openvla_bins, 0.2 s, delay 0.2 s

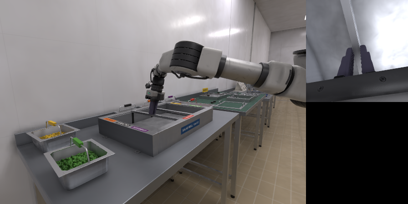R -4 56 864, -18 96 19, 63 -4 78, 15. Base. Camera 312, -2 -98 -17

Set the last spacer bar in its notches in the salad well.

127 131 126 129 131 130 0 128 128 128
